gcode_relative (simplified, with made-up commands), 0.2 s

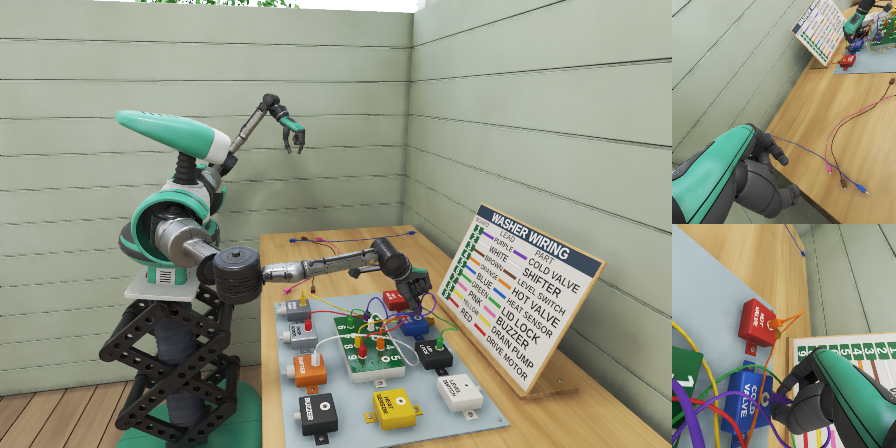R 672 -369 66, 37 -22 -90, 51 86 0, 3, tips 16 33 125, 16 57 126, 7 45 63, -10 43 56, -22 42 51. L 423 386 380, 0 -1 -100, -85 52 0, 16, tips 15 -25 124, 16 -68 125, 7 -43 74, -10 -40 65, -21 -39 60. Base. Camera 298 -1207 594, 17 93 -32, 98 -18 0

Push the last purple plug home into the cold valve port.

T1 G91 G1 X0.2 Y-0.1 Z-1.5 A0.0 B0.0 C0.0 S0.0
T2 G91 G1 X0.0 Y0.0 Z0.0 A0.0 B0.0 C0.0 S15.4
